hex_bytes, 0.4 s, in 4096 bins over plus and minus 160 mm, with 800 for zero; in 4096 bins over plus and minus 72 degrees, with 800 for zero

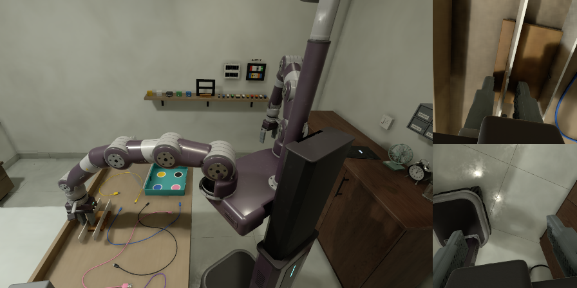R 343 643 1127, 0 100 0, 81 0 59, 94. L -515 779 597, 1 100 0, 100 -1 7, 26. Base. Camera 815, 2 53 85, 100 -4 0

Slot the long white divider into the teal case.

8008008008008008000007FF7FF805800800800FFF800800800
